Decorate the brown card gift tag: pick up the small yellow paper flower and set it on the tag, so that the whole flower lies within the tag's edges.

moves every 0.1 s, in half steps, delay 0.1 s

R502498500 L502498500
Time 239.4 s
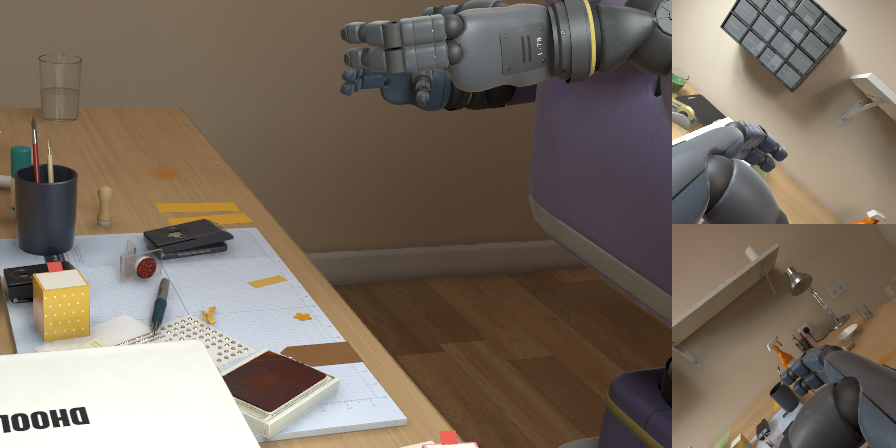C521 R526579598463508408407495537083t517489604i526592607m507592607e632560611 L518536466423517561560487579083t517511604i526408607m507408607e612579430

Re500508490
Re498520475
R502496498e497528463
Re493530460
R499498492502500500500t500508501i500492500m500492500e493526462
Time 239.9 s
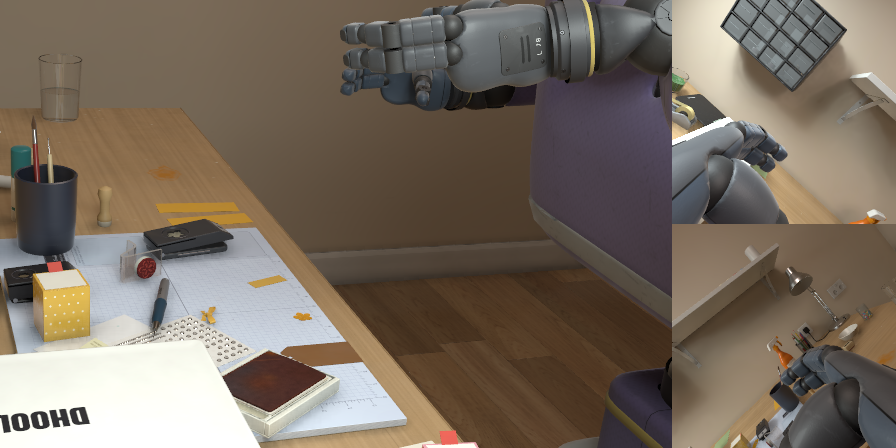C521 R526579598463508408407495537083t517489604i526592607m507592607e631565605 L518536466423517561560487579083t517511604i526408607m507408607e611579430

R496504469513498498500t500511501i500488500m500488500e498512477
R490510441523498496500t500513501i500488500m500488500e505498495
R486514420529498495500t500512500i500488500m500488500e507484520
R483516414533496496500t500512500i500488500m500488500e500482535
R486514420531496496500t500513500i500488500m500488500e491484539
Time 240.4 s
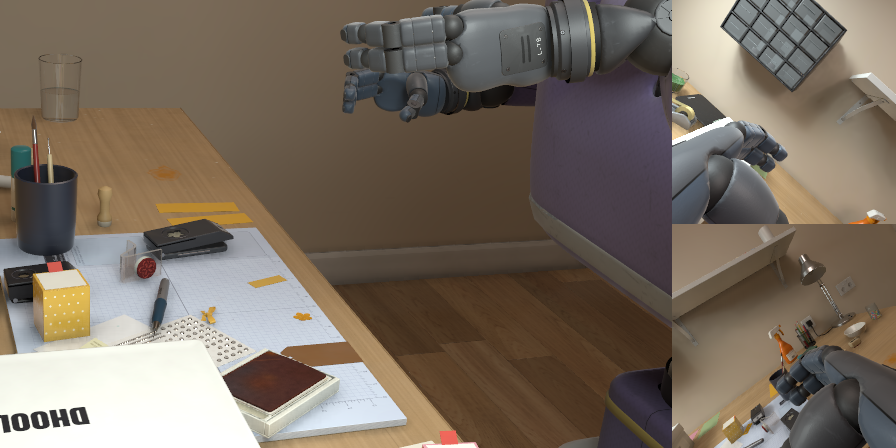C521 R523583584465526410406492534056t517505606i526576607m507576607e632565603 L518536466423517561560487579083t517511604i526408607m507408607e612579430

R489512429527498497500t500512500i500488500m500488500e484484544
R490510435523498496500t500511500i500488500m500488500e475486546
R490508441521496498500t500509500i500495500m500495500e474504522
R492506446521496498500t500502500i500494500m500494500e485530473
R492508446521498498500t500503500
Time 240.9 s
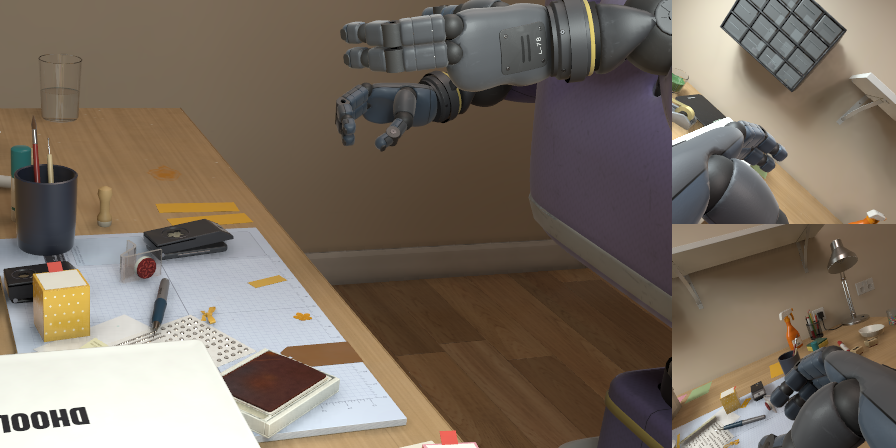C521 R519587565469548418405488528024t517521606i526560607m507560607e627565610 L518536466423517561560487579083t517511604i526408607m507408607e612579430

R488512435525498496500t500504499i500495499m500497499
R485516418532496494500t500502500i500499500m500499500e477558394
R481520415536498492500e466548410
R481524423536498492500e459538434
R486526434536498492500e456530453
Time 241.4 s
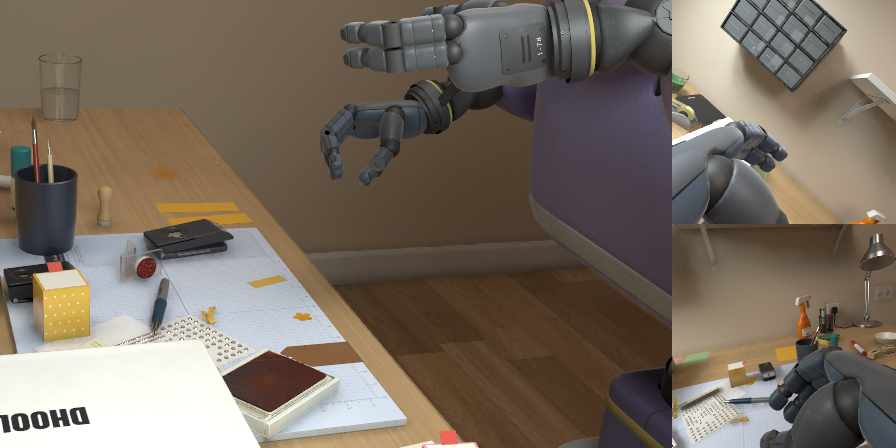C521 R515593545475570434404487523019t517523606i526557607m507557607e620578587 L518536466423517561560487579083t517511604i526408607m507408607e612579430

R486528443536498490500e451526467
R487530449537498488500e448522472
R488532455535498488500e446520472
R488534463533498488500e445518476
R488536467533500488500e442516481
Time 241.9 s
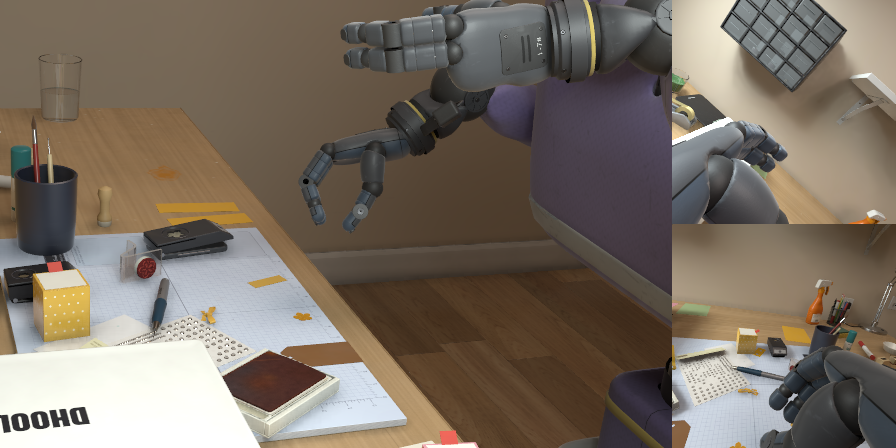C521 R511603532485590459402491517019t517523606i526557607m507557607e606584579 L518536466423517561560487579083t517511604i526408607m507408607e612579430

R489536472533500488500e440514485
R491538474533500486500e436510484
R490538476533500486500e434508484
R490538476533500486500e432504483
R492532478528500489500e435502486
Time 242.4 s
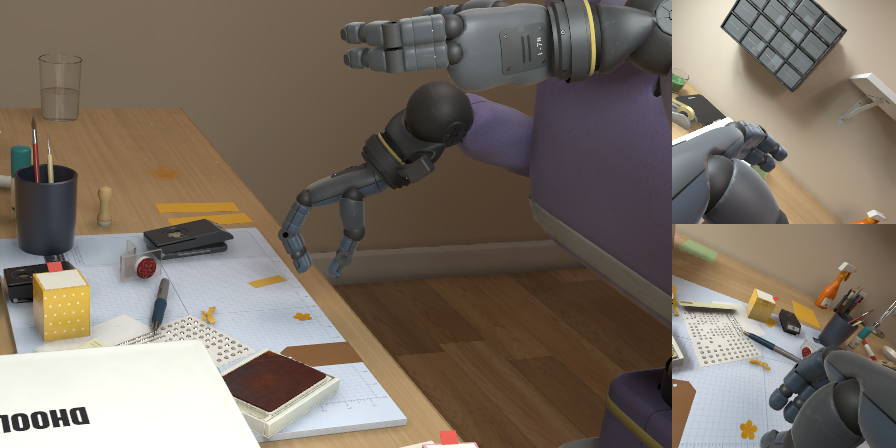C521 R508614525497599489401499516019t517523606i526557607m507557607e590586575 L518536466423517561560487579083t517511604i526408607m507408607e612579430

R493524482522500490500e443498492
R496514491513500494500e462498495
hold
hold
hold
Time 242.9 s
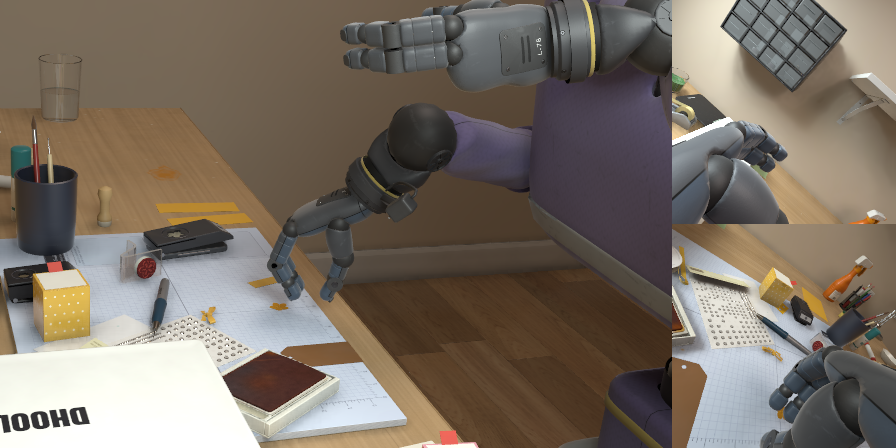C521 R507618523502600500401502516019t517523606i526557607m507557607e582586574 L518536466423517561560487579083t517511604i526408607m507408607e612579430

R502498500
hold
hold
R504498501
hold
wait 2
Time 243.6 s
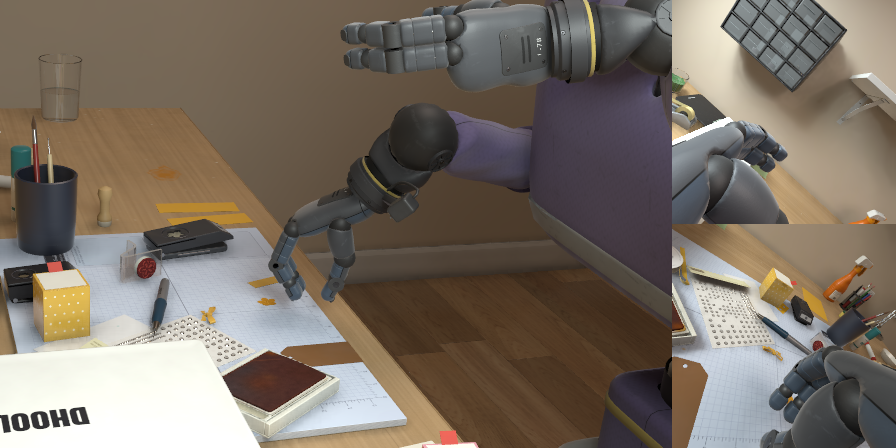C521 R508618523502600500401502516019t517523606i526557607m507557607e582586574 L518536466423517561560487579083t517511604i526408607m507408607e612579430

R490492510e479498514
R478486522e460494531
R468490533e452492540
R465496536e461492534
R468502533
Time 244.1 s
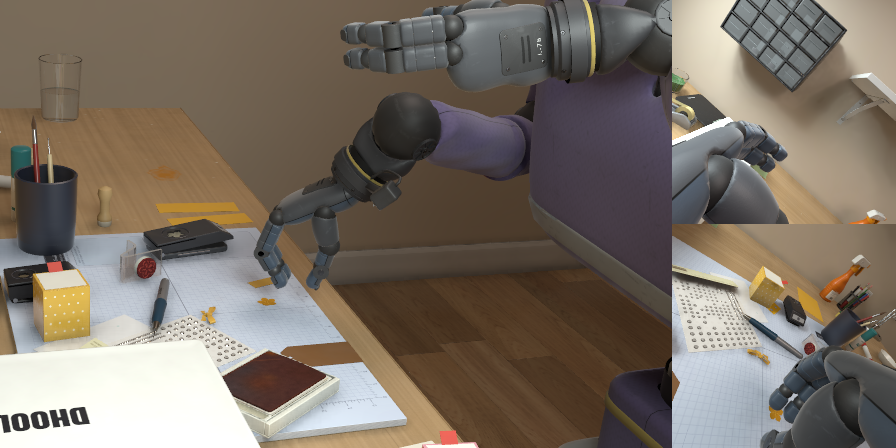C521 R501617529502600500401502516019t517523606i526557607m507557607e574585581 L518536466423517561560487579083t517511604i526408607m507408607e612579430

R475506524
R488504512
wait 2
R502498500
R500502498
R499504496500502500500
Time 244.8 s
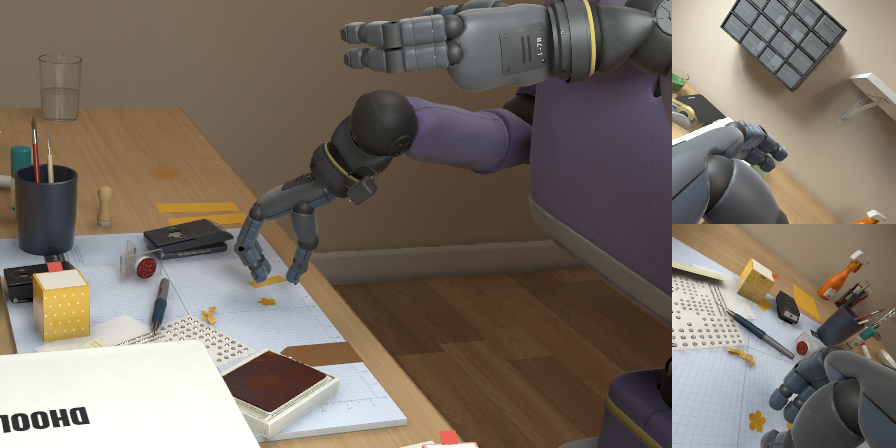C521 R497618532502600500401502516019t517523606i526557607m507557607e573584583 L518536466423517561560487579083t517511604i526408607m507408607e612579430

R499506496500504500500
R499506496500504500500
R498508498500504500500e491498494
R498506498502506500500e488496500
R496506499502506500500
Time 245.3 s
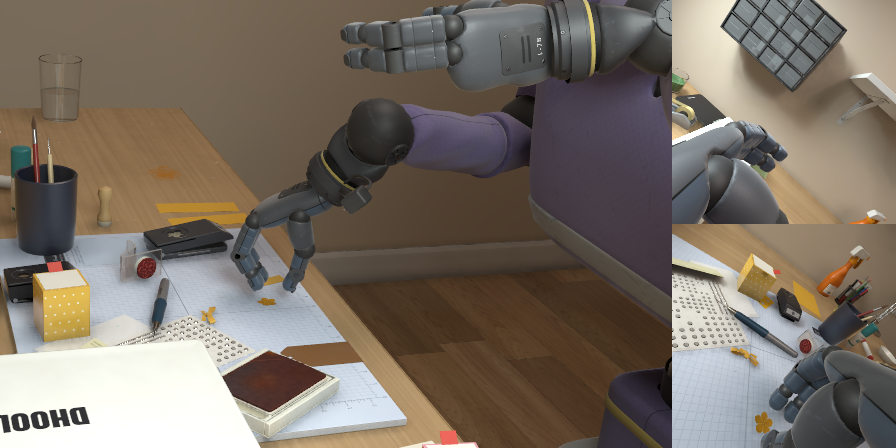C521 R497621531502600500402502519019t517523606i526557607m507557607e571584582 L518536466423517561560487579083t517511604i526408607m507408607e612579430

R496506499500504500500
R498508502
R498508502500502500500
R497508504
R498506502
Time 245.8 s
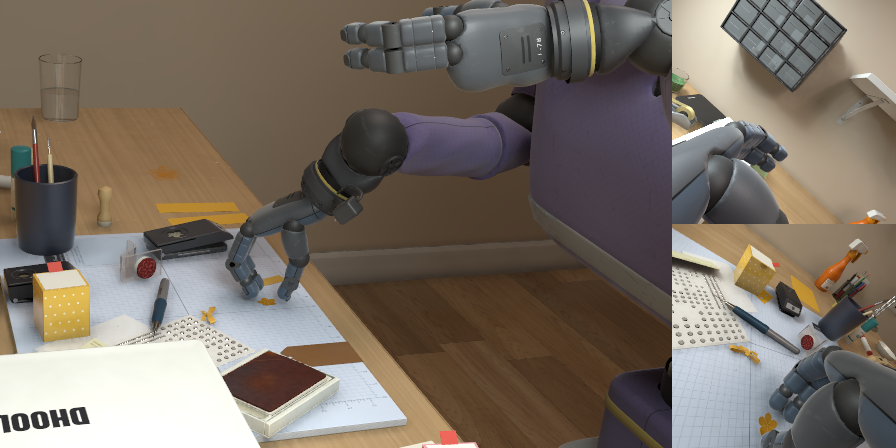C521 R495623531502600500403502522019t517523606i526557607m507557607e571584581 L518536466423517561560487579083t517511604i526408607m507408607e612579430

R497504504
R502498500
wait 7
R502500500
hold
Ri500501500
hold
hold
Rt500505500i500495500m500495500
hold
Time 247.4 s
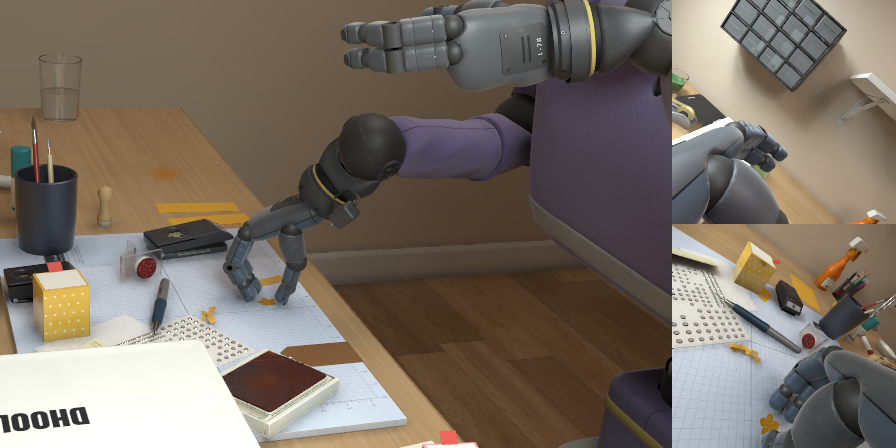C521 R495624531502600500403502522019t517523606i526557607m507557607e571584581 L518536466423517561560487579083t517511604i526408607m507408607e612579430

Rt500506500i500495500m500495500
Rt500506500i500495500m500495500
Rt500506500i500495500m500495500
Rt500507500i500495500m500495500
Rt500508499i500495500m500495500
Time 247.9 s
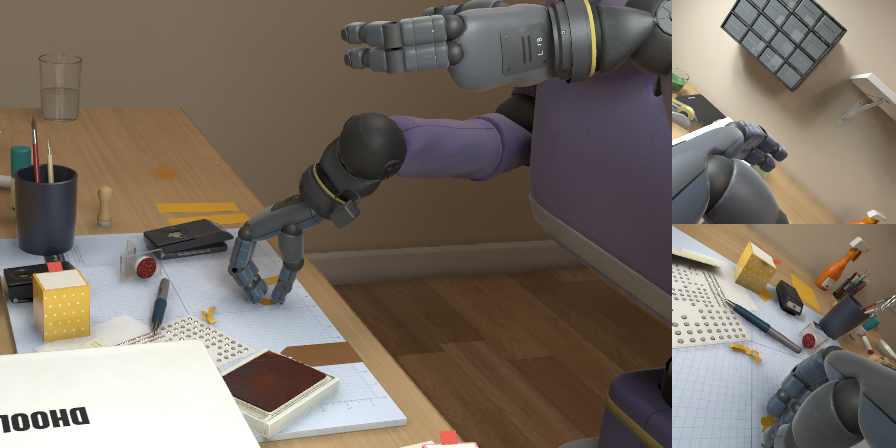C521 R495624531502600500403502522004t516529606i526549607m507549607e571584580 L518536466423517561560487579083t517511604i526408607m507408607e612579430

Rt501506498i500498499m500498499
R500498502t501508497i500496498m500497499
R500492502
R502482498
R506474491e492498499
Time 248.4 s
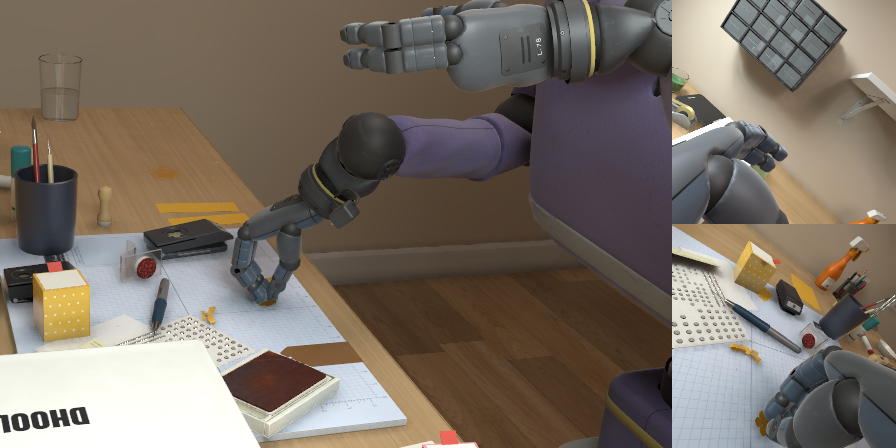C521 R495623531502600500403502522000t517535605i526545606m507545606e570584581 L518536466423517561560487579083t517511604i526408607m507408607e612579430

R506476487e488496500
Re491498502
hold
hold
hold
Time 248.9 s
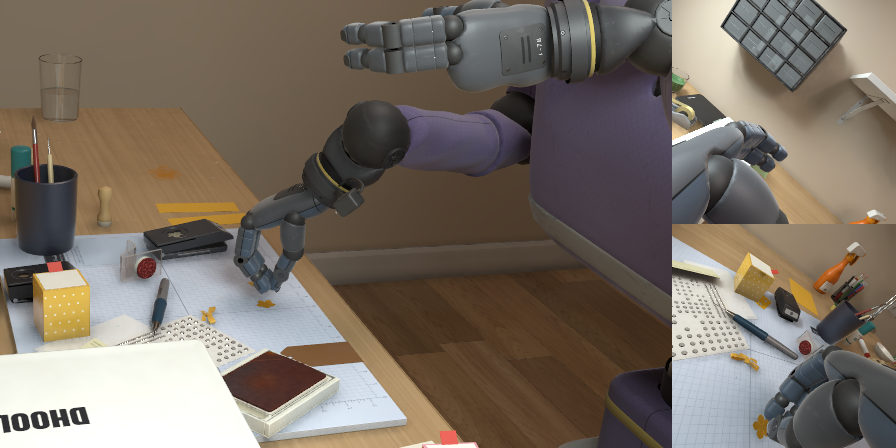C521 R496620530502600500403502522000t517536605i526545606m507545606e569583581 L518536466423517561560487579083t517511604i526408607m507408607e612579430

Rt500503500m500499500
R502496500i500498500
R504486503500492500500t500499500i500502500m500503500
R506478503500482500500t500493500i500508500m500508500
R509476508500474500500t500488500i500511500m500509500
R511480508500470500500i500510500m500510500
R508486510500470500500
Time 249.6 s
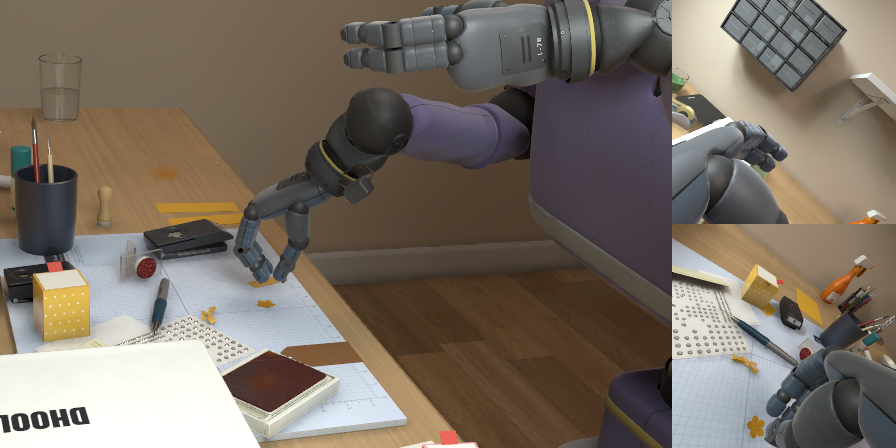C521 R497616531502600501400502508010t517528605i526553606m507553606e568582587 L518536466423517561560487579083t517511604i526408607m507408607e612579430

R508492510500470500500
R507498507498474500500
R506500503498480500500
R504500503500490500500
hold
